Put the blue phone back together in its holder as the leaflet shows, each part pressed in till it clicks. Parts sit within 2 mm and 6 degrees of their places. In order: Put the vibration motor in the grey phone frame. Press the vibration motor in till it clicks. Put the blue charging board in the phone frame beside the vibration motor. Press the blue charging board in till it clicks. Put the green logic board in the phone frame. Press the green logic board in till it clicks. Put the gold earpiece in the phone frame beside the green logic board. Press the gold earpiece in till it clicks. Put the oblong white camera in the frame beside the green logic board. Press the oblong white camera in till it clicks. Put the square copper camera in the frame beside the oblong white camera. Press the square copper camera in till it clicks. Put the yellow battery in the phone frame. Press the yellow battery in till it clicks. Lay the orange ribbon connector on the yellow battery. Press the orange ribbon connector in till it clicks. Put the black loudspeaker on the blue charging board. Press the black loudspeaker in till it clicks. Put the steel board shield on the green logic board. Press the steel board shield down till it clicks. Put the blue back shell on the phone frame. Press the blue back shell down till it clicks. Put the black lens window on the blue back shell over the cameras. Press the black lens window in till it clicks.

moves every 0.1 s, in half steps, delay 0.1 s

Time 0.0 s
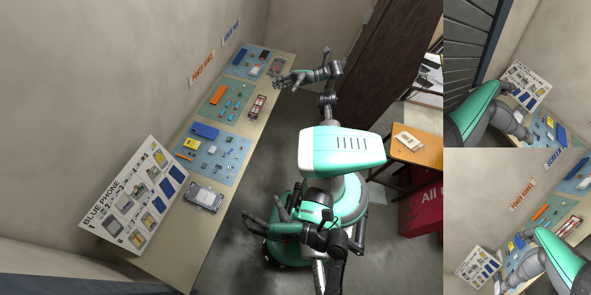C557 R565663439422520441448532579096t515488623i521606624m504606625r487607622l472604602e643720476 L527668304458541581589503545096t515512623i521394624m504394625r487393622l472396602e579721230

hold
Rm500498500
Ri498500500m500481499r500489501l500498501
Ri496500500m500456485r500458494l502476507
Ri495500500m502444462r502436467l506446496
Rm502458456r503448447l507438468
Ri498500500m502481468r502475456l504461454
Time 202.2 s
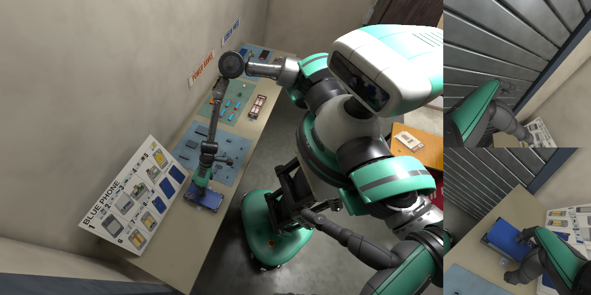C557 R476736350503600508459508409071t515504625i524590626m506590625r490541566l479539560e506622420 L523579259419541542547503588096t515512623i521394624m504394625r487393622l472396602e632617233

R502518501e502524510
R501522503e502528510 Le500500500
R504532505e502536510
R505540507m500503501e502538505
R506546510e501536498
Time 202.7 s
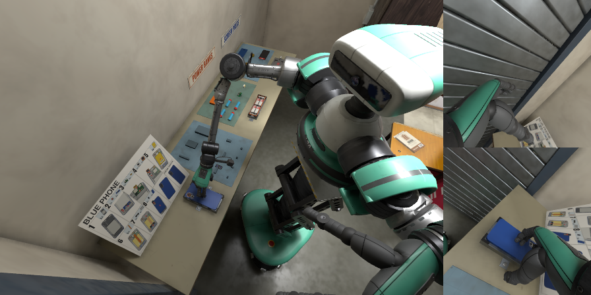C557 R476737349502600504459505409068t515504625i523587625m506587624r490541566l479539560e506628423 L524579260419540542547503588096t515512623i521394624m504394625r487393622l472396602e632617233

R506552510i501504500m500505501e500534491
R508552511e498528486
R509552514514500494500i501506501m500507502e494520477
Ri500506501e493518474
R508550511i500507501m500507503
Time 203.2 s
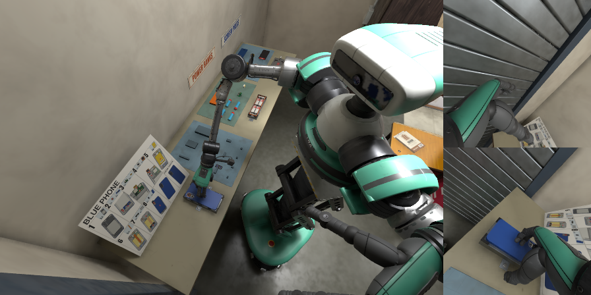C557 R476738349500600500459500409068t515504625i524586625m506587624r490541566l479539560e508632427 L525579260419540542547503588096t515512623i521394624m504394625r487393622l472396602e632617233

Ri500508501m500508503
Ri500509501m500509503
R508550511i500510500
R508542511m500510502
R507530508i500510499e497502485
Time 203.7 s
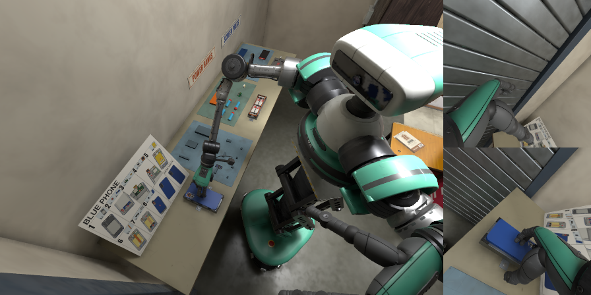C557 R476738350500600500459500409069t515504625i524587626m506589625r490541566l479539560e508632427 L525579260419540542547503588096t515512623i521394624m504394625r487393622l472396602e632617233

R505510507i500509499e498500495
R504492505i500508499e501494503
R504482502i500498500m500505502e503494508
R503478499i500494501e502492505
R504486500i500494501m500495499e502494505
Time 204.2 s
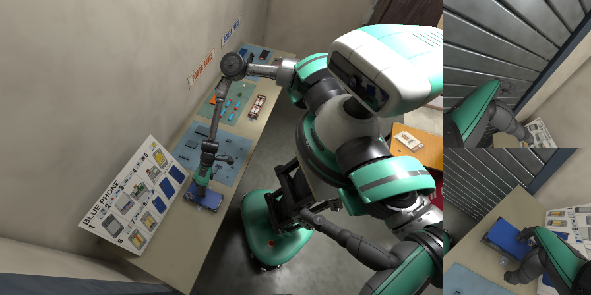C557 R477735351503600507459507409077t515504625i524595625m506597627r490541566l479539560e509632430 L522579259419541542547503588096t515512623i521394624m504394625r487393622l472396602e632617233

R503492499m500493499
Ri500498500m500494499
Rm500497499
hold
hold
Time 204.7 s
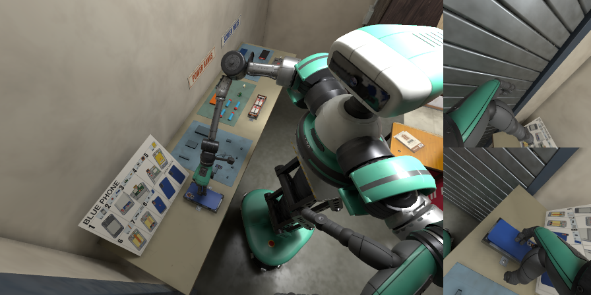C557 R477734351503600508459509409071t515504625i524590626m506590625r490541566l479539560e509631431 L523579259419541542547503588096t515512623i521394624m504394625r487393622l472396602e632617233

Ri500501500m500499500
Rt500496500i498505500m499489498
Rt500491500i495508500m499466482
Rt500488499i494513499m499459463
Rt500490499i494508499m501467458
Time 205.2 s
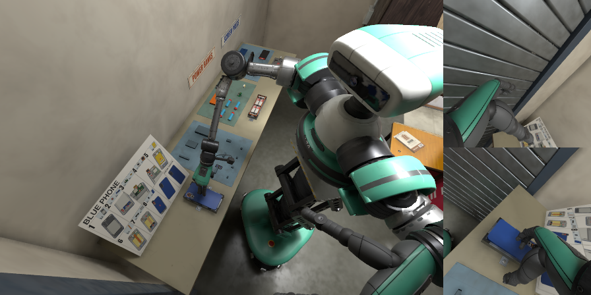C557 R477734351503600508459509409068t515498625i520596626m505566616r490541566l479539560e509631431 L523579259419541542547503588096t515512623i521394624m504394625r487393622l472396602e632617233

Rt500492498i497504499m501486470
Ri498503499m501496488
Rm500499494
Rt500499500m500500495
hold
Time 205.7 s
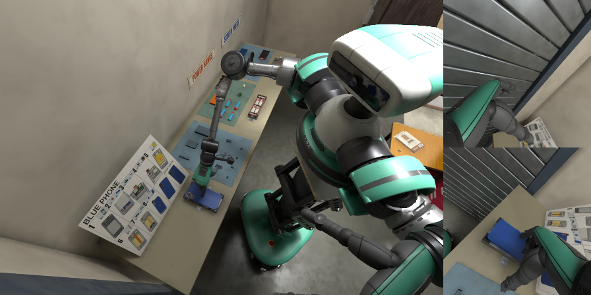C557 R477734351504600508459509409072t515488623i516606624m506543577r490541566l479539560e509631431 L523579259419541542547503588096t515512623i521394624m504394625r487393622l472396602e632617233

hold
R503496506498504504500t500512502i499495502
R506492510494510511500i499489502
R510488516489520517500t500511501i500489501e539552572
R512488524484530521500t500508499i500488498
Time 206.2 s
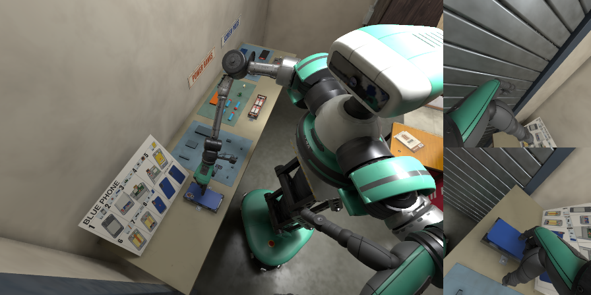C557 R478733352499600505454504411058t515498625i515598626m506543574r490541566l479539560e510633434 L523579259419541542547503588096t515512623i521394624m504394625r487393622l472396602e632617233

R513488536482540522500t500509493i500490492
R514490539479548523500t500511487i500488485
R515494540481552519500t501511483i501489484
R515496540481554515500t500505490i500497492
R516500538482556509500t500505493i500497496e540532523
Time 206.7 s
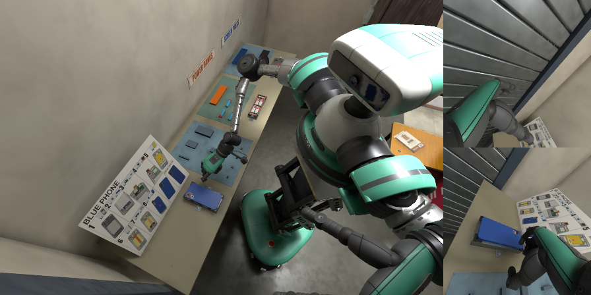C557 R481730361480598493424480438032t516514611i516578609m506543574r490541566l479539560e528651454 L523579259419541542547503588096t515512623i521394624m504394625r487393622l472396602e632617233

R515504540485556503500t500502499i500499500r500500499e526524511
R515508540488556498500t500502498i500498498e517522502
R515510540490558493500t500501499i500499499
R514514537495558488500t500504499i500497498m500500497r500500498l500500498
R514520537497556485500t500501500i500499500m500500501r500500501l500499500
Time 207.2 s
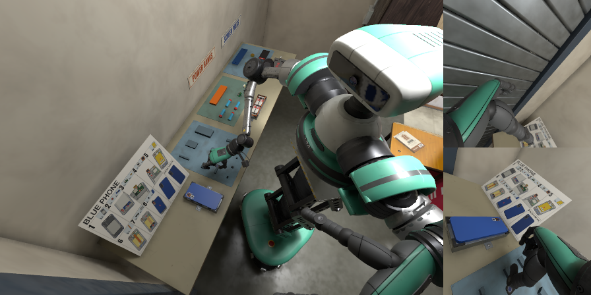C557 R485731372476597492404475487028t516517607i516577607m506543574r490541566l479539559e535658457 L523579259419541542547503588096t515512623i521394624m504394625r487393622l472396602e632617233

R513524536498556483500m500500501r500500501
R512530538500554482500i500501501l500500501
R510536532503548481500e491522475
R510540528503542481500
R506536519503530486500
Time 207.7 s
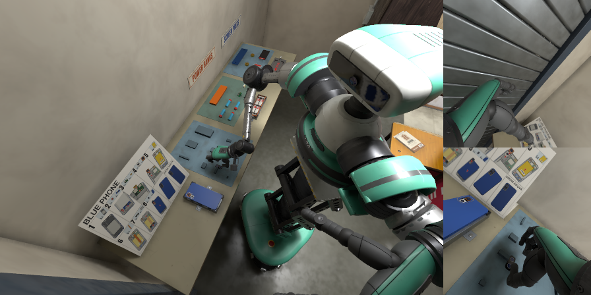C557 R488739381490599500406490534027t516518607i516576608m506543574r490540566l479539559e535664453 L523579259419541542547503588096t515512623i521394624m504394625r487393622l472396602e632617233

R503530511503516490500
R502516505502506496500
R501504503
hold
hold
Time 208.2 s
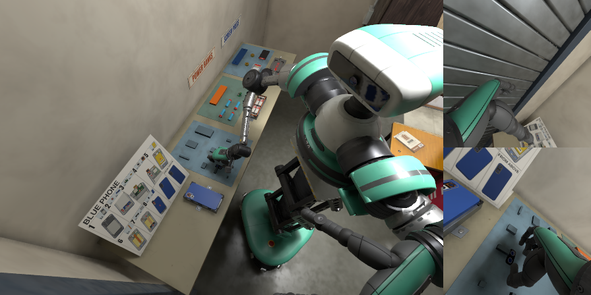C557 R489744384495600502410495544027t516518607i516576608m506543574r490540566l479539560e534667450 L523579259419541542547503588096t515512623i521394624m504394625r487393622l472396602e632617233

hold
R500508500500502500500
R500516500
R500520500
R500522500
R500520500
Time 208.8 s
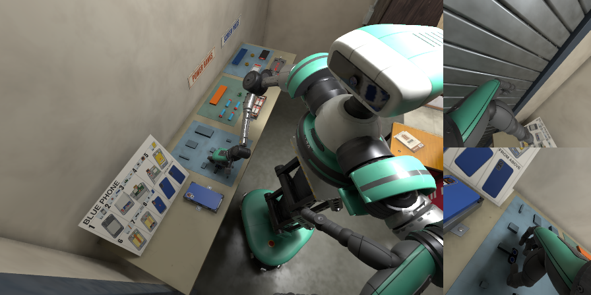C557 R489748384495600502411495545027t516518607i516576608m506543574r490540566l479539560e535668449 L523579259419541542547503588096t515512623i521394624m504394625r487393622l472396602e632617233

R500514500
R500506500
Rt500499500
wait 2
Rt501505500i500495500
R502502501
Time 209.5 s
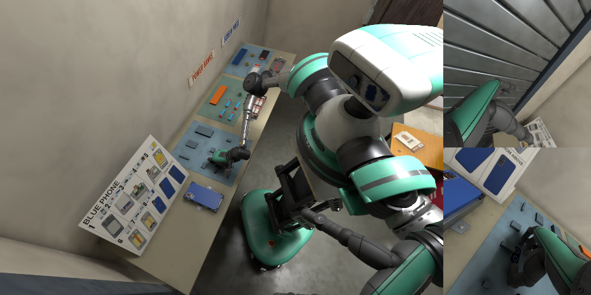C557 R489750384495600502411495545027t516518606i516576608m506543574r490540566l479539560e535670448 L523579259419541542547503588096t515512623i521394624m504394625r487393622l472396602e632617233

Ri500495500
Ri501495500
Ri501495500
Rt500499500i500499500
Ri500498499m500500499r500500499l500500499
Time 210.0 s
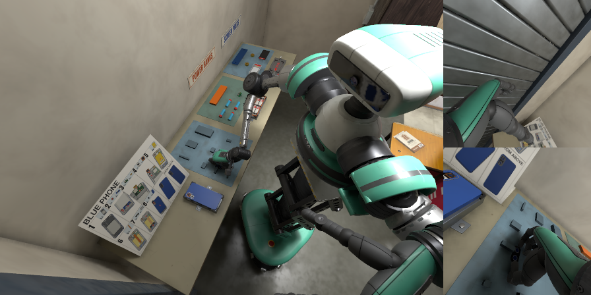C557 R490750384495600502411495545020t516522606i517570608m506543574r490540566l479539560e535670448 L523579259419541542547503588096t515512623i521394624m504394625r487393622l472396602e632617233

Rt500502499i500497498m500500497r500500497l500500497
R500500500
Rt500504499i501495498m500500497r500500497
Rm500500497r500500497l501501498
Rm500500497l501501498
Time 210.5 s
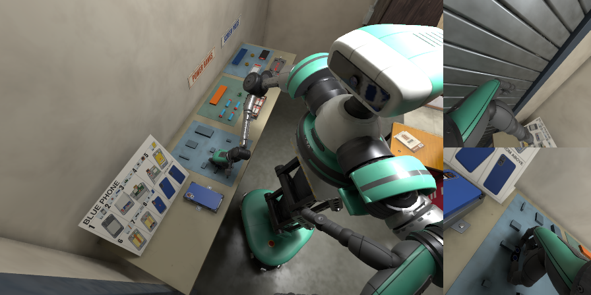C557 R490750384495600502411495545020t517522606i517570608m506543571r490540563l479539557e535670448 L523579259419541542547503588096t515512623i521394624m504394625r487393622l472396602e632617233

Rt500503499m500500497r500500497l501501498
Rm500500497r500500497l500500498
hold
Rm500500497r499501498l500501498
hold
hold
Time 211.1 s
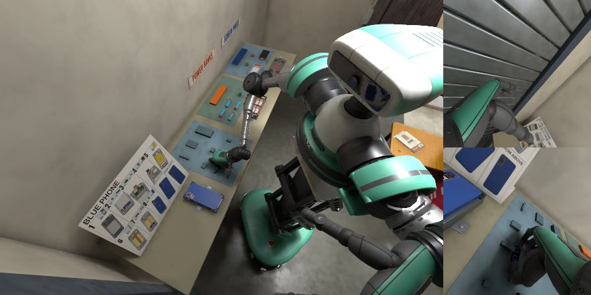C557 R490750384495600502411495545020t517522607i517570608m506544566r490541558l479541553e535670448 L523579259419541542547503588096t515512623i521394624m504394625r487393622l472396602e632617233

R500494500m500501499r500501499
R500486500
R498480499
R497476496498500504500
R493472487496500512500e493492501
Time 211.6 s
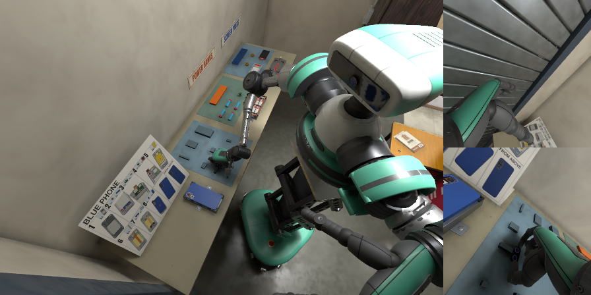C557 R489747384495600502411495545020t517522607i517570608m506544564r490542558l479541552e535669449 L523579259419541542547503588096t515512623i521394624m504394625r487393622l472396602e632617233

R485468476492500519500
R476468465490498524500
R469468452487498529500
R459474440485498533500
R451480434483496532500
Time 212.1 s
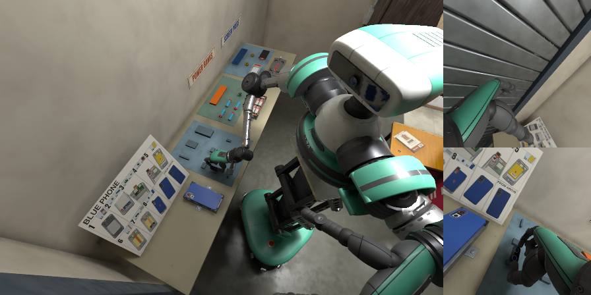C557 R483739375474596493413480545020t517522607i517570608m506545564r490542558l479541552e533669447 L523579259419541542547503588096t515512623i521394624m504394625r487393622l472396602e632617233

R442484425486496522500
R436490419492496511500e467514433
R436496419500496496500e459506422
R439500423508498480500e459500415
R447504434513498471500e464494413
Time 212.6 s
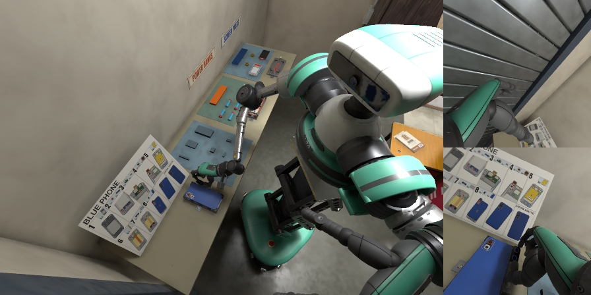C557 R466736354466593486414475544020t517522607i517570608m506545564r490542558l479541552e527674431 L523579259419541542547503588096t515512623i521394624m504394625r487393622l472396602e632617233

R457508448517498468500
R467508460518500471500
R476510469516500474500
R483508480510500481500
R490506488507500488500
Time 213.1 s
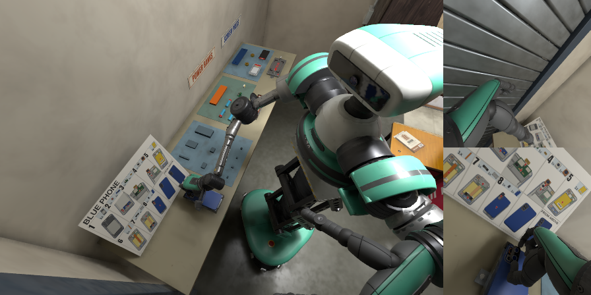C557 R458739342492600500409493541020t517522607i517570608m506545564r490542558l479541552e520672410 L523579259419541542547503588096t515512623i521394624m504394625r487393622l472396602e632617233

hold
hold
R501500503500500500500
hold
R500500500
hold
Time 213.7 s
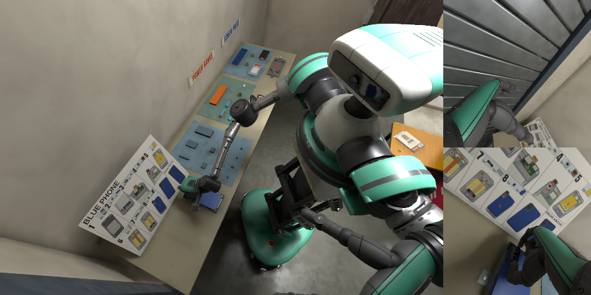C557 R457739341496600501409496541020t517522607i517570608m506545564r490542558l479541552e519671405 L523579259419541542547503588096t515512623i521394624m504394625r487393622l472396602e632617233

hold
R499502502500502500500
R499504502500504500500
R501506503500506500500
R501506503499506502500
R500508500
R500508500
